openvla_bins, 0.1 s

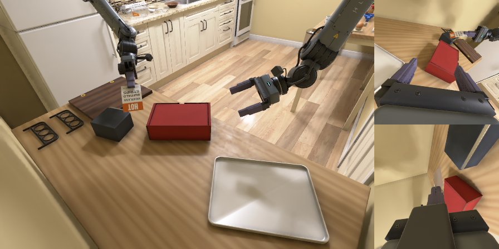R -223 -154 821, 19 87 -46, -6 48 88, 0. L 173 -80 702, -91 35 24, -15 -80 58, 94. Base. Camera 1430, -6 -76 -64

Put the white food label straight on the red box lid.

136 130 125 128 117 120 0 128 128 128 128 128 128 255 128 128 128
